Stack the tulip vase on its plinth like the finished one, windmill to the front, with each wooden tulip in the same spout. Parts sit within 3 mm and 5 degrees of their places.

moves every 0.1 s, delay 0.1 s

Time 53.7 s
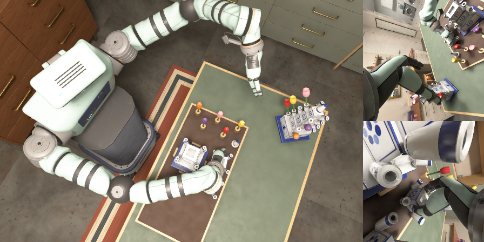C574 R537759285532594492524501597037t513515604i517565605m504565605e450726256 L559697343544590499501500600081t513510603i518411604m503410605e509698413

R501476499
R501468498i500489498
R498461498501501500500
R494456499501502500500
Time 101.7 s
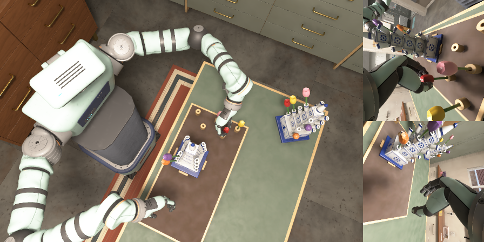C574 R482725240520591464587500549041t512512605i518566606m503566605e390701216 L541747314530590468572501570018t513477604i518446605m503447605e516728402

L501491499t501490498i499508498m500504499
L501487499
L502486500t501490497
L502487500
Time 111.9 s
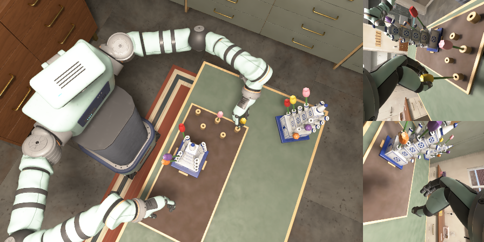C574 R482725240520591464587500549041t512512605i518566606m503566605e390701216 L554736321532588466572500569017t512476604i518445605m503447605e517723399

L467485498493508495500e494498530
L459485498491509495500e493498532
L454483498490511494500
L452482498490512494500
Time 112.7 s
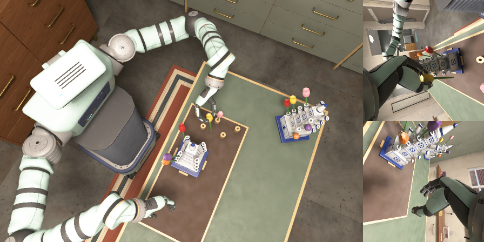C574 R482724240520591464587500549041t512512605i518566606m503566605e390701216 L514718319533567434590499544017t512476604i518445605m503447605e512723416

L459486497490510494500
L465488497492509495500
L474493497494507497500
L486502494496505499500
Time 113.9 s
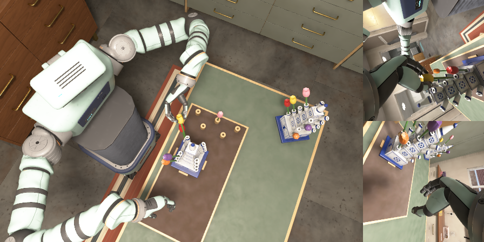C574 R482725240520591464587500549041t512512605i518566606m503566605e390701216 L496714316528554421595496531017t512476604i518445605m503447605e513727415

L501504497
L501504497
L502505498
L502505498
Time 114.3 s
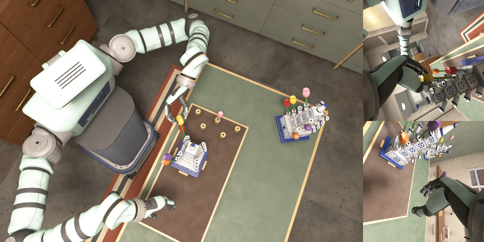C574 R482725240520591464587500549041t512512605i518566606m503566605e390701216 L497716315528554421595496531017t512476604i518445605m503447605e513728415

L502505497
L502505497
hold
hold
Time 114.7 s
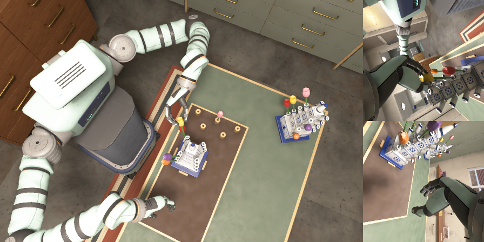C574 R482725240520591464587500549041t512512605i518566606m503566605e390701216 L497717314528554421595497531017t512476604i518445605m503447605e513729414

L501501499
L501502499
L502504498
L503505497501500501500
L504505496502501502500e499495502
L504504496
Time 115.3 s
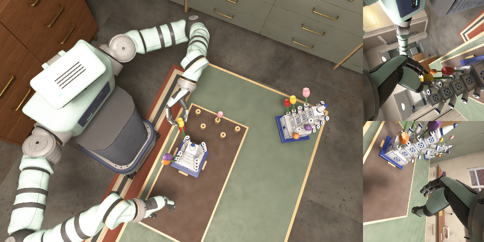C574 R482725240520591464587500549041t512512605i518566606m503566605e390701216 L497719313526556421595497530017t512476604i518445605m503447605e513729414

L503504497
L502505497
L502505497
L502505497
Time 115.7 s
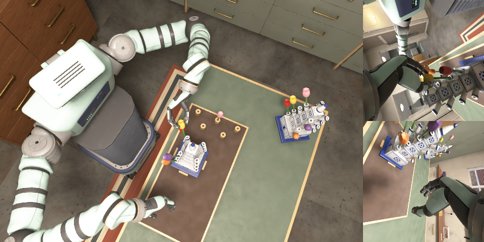C574 R482725240520591464587500549041t512512605i518566606m503566605e390701216 L498720312526556421595498530017t512476604i518445605m503447605e513730413

L502505497
L502505497
L502505497
L502504498
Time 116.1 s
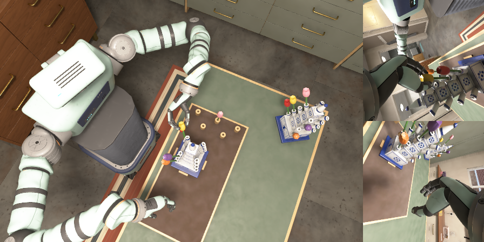C574 R482725240520591464587500549041t512512605i518566606m503566605e390701216 L498722311526556421595498530017t512476604i518445605m503447605e513731412

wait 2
Lt501491498i500506499
Lt500496499i500503499m500502499
Lt500501500i500499500m500499500
Lt500501500
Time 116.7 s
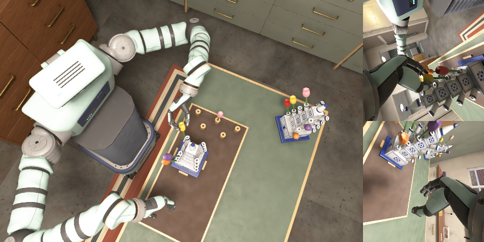C574 R482725240520591464587500549041t512512605i518566606m503566605e390701216 L498722311526556421595498530018t512476604i518445605m503447605e513731412

Lt500501500i500498500m500498500
Lt500502500i500498500m500497500
Lt500504500i500496500m500496500
Lt500506500i500495500m500493500
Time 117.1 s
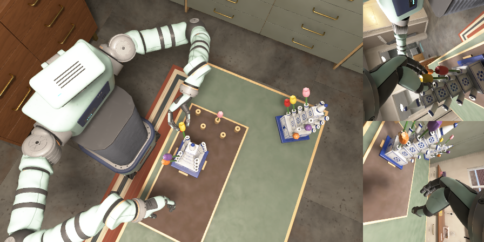C574 R482725240520591464587500549041t512512605i518566606m503566605e390701216 L498722311526556421595498530025t512480604i518441605m503443605e513731412

Lt501504500m500495500
Li500498500
hold
L500495503
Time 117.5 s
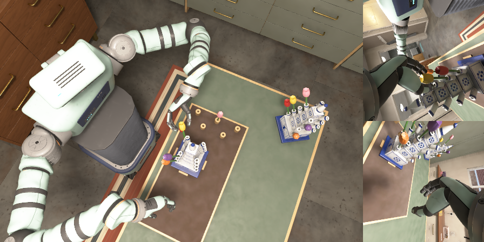C574 R482725240520591464587500549041t512512605i518566606m503566605e390701216 L498722311526556421595498530032t513482604i518438605m503438605e513731412

L499486507
L500481513501499501500
L505479518503497503500
L515491517506494505500t500501500
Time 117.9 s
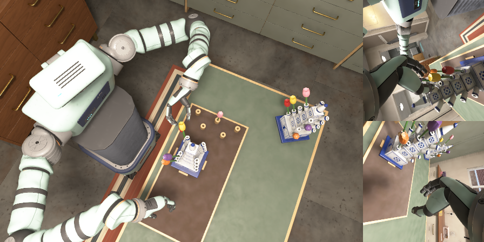C574 R482725240520591464587500549041t512512605i518566606m503566605e390701216 L498714317527558423595499532032t513482604i518438605m503438605e512725416

L525507513509491506500
L532519510511489507500
L535525508511489507500
L534526507511489507500
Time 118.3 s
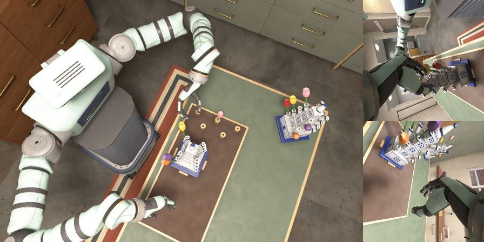C574 R482725240520591464587500549041t512512605i518566606m503566605e390701216 L513723323531573439588503547032t513483604i518438605m503438605e510723420

L534525507511489507500
L534525508511489507500
L534526508511489506500
L532525507511489506500
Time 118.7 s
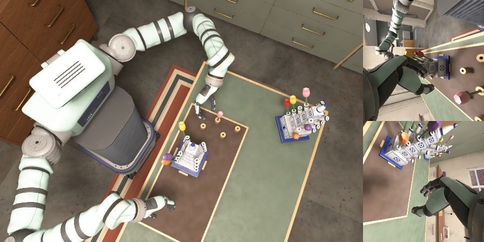C574 R482725240520591464587500549041t512512605i518566606m503566605e390701216 L525733327531584455580503560032t513483604i518438605m503438605e511724420

L530523506510490506500
L523522504508492504500
L514523502505495502500
L508521501
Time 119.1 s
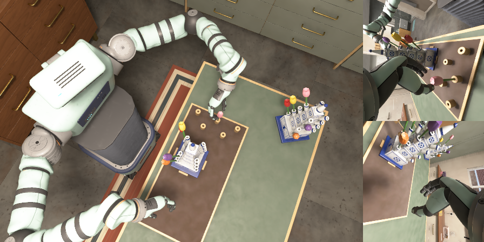C574 R482725240520591464587500549041t512512605i518566606m503566605e390701216 L535744330529591469572501569032t513483604i518438605m503438605e512725417

L504516500
L501510499
hold
hold
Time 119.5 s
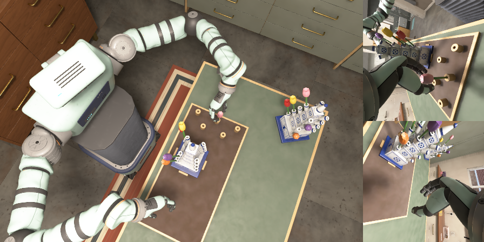C574 R482725240520591464587500549041t512512605i518566606m503566605e390701216 L536747330529590469572500569032t513483604i518438605m503438605e511727418

Li500501500m500501500
Lt500494500i500507500m500507500
Lt500490500i500510500m500505500
Li500505500m500505500
Lt500497500i500505500m500505500
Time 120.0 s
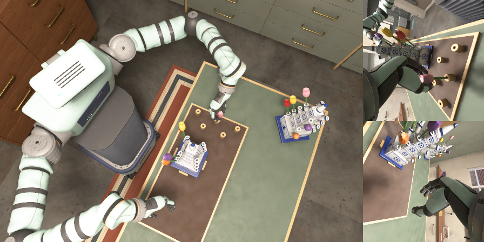C574 R482725240520591464587500549041t512512605i518566606m503566605e390701216 L536747330529590469572500569019t513476604i518445606m503444605e511727418

Lt500501500i500502500m500501500
Lt500497499i499505499m500502499
Lt501491498i499506498
hold
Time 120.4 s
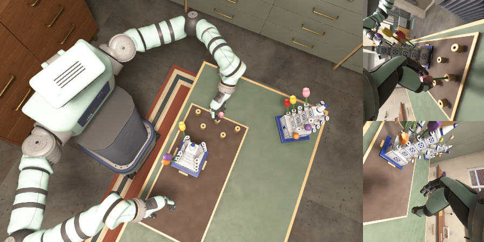C574 R482725240520591464587500549041t512512605i518566606m503566605e390701216 L536747330529590469572500569018t513477604i517447605m503445605e511727418

L502499499t501490497i500507498m500503499
L502495499m500504499
L501491499
L501488499t501490498
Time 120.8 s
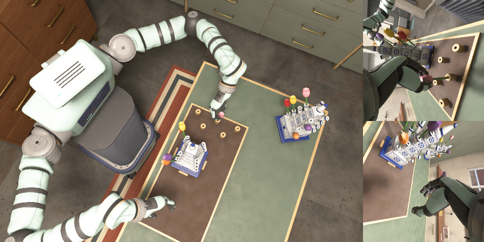C574 R482725240520591464587500549041t512512605i518566606m503566605e390701216 L536744330529590469572500569017t513476604i518447605m503446605e512726417

L502486499
L502486499
L501484499
L500479499
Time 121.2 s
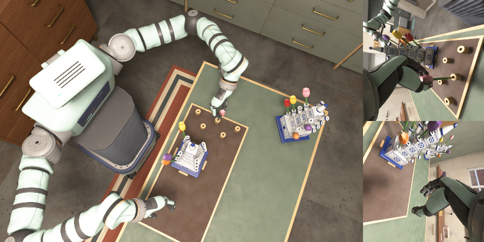C574 R482725240520591464587500549041t512512605i518566606m503566605e390701216 L536738330529590469572500569017t513476604i518447605m503446605e512723416

L496473497499500500500
L491468495497500499500e496482507
L483465492493501497500
L474465489490501496500
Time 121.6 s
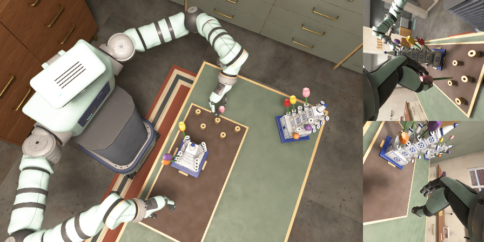C574 R482725240520591464587500549041t512512605i518566606m503566605e390701216 L531724328531588464572502569017t513476604i518447605m503446605e512717416

L469465488488501495500
L466467487488502495500
L465468486487503495500
L465468485487502495500
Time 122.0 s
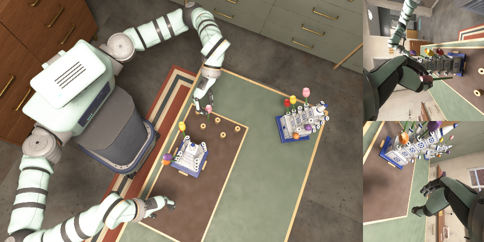C574 R482725240520591464587500549041t512512605i518566606m503566605e390701216 L514706322538575446575509566017t513476604i518447605m503446605e511714417

L466470486488502495500
L468472487488502495500
L473475488489502496500
L478480489491502497500
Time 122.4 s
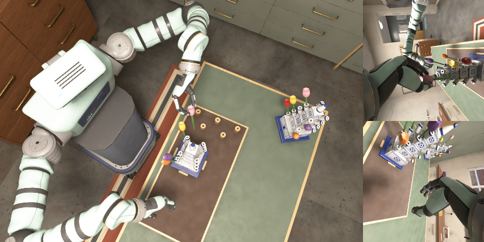C574 R482725240520591464587500549041t512512605i518566606m503566605e390701216 L501694316542564435577514563017t513476604i518447605m503446605e511710415

L486491490494501498500
L495503491497501499500
L500507494498501499500e498499505
L501504497
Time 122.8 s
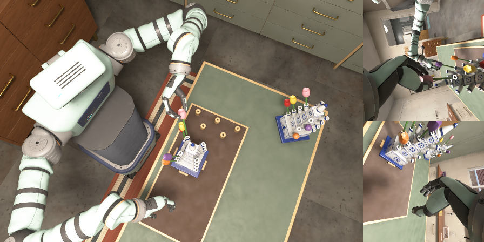C574 R482725240520591464587500549041t512512605i518566606m503566605e390701216 L497693313542558431578515561017t513476604i518447605m503446605e512710413

hold
hold
hold
L502503498
L502505497
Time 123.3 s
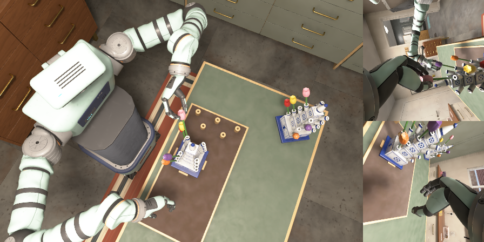C574 R482725240520591464587500549041t512512605i518566606m503566605e390701216 L497693313542558431578515561017t513476604i518447605m503446605e512710413

L502506497
L502505498
L502505498t500490497
L502505497
